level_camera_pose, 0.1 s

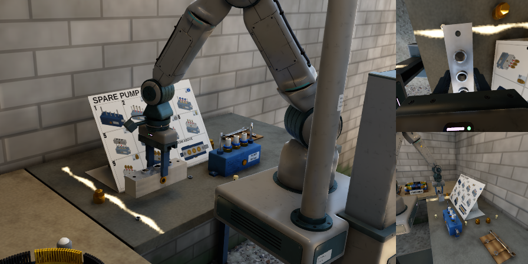R -95 485 1065, 0 100 1, -72 0 69, 48. Base. Camera 587, 1 33 94, 100 -4 0
R476621516500600501428500569048 B500500500

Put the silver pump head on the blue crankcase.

R486614522500600501428500569034
